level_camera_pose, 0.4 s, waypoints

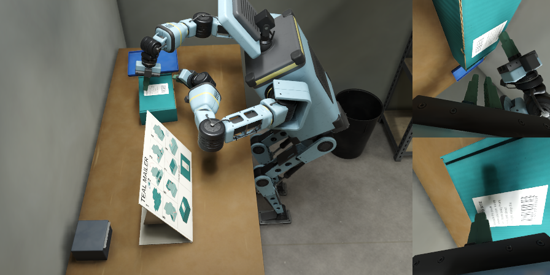R -328 1225 1455, -23 95 -20, 96 25 8, 0. L -176 1172 1448, -64 40 66, -59 -80 -8, 13. Base. Camera 1323, -3 74 68, 100 4 0
R418806614477595480596525508000 L456793612436540566441420492013 B500500500

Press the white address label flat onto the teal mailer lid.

R425809615477595480596525508000 L458789585426562525434425492013
